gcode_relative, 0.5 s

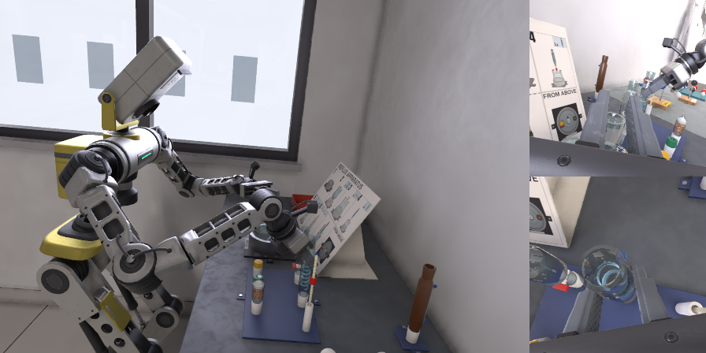R 610 -225 140, 57 30 -76, 47 -88 0, 31. L 507 88 194, 61 -78 16, -79 -62 0, 18. Base. Camera 499 -1000 579, -2 96 -29, 99 5 9

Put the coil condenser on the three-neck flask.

T1 G91 G1 X0.0 Y0.0 Z0.0 A0.0 B0.0 C0.0 S0.0
T2 G91 G1 X0.9 Y-0.5 Z1.0
